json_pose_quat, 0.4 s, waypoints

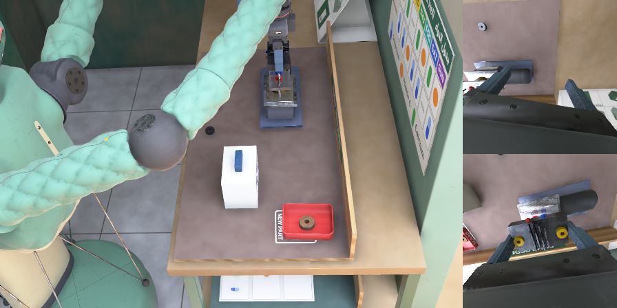R 675 421 220, 0 0 -100, -27 96 0, 100. L 534 619 237, 0 0 -100, 0 100 0, 110. Camera 1005 -724 1125, -28 62 -73, 95 31 -9
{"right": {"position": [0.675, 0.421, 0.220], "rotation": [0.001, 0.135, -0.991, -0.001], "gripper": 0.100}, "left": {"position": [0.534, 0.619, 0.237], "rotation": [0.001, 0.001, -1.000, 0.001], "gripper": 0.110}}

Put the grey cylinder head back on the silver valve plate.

{"right": {"position": [0.674, 0.424, 0.211], "gripper": 0.090}, "left": {"position": [0.533, 0.619, 0.238], "rotation": [0.000, 0.001, -1.000, 0.000]}}
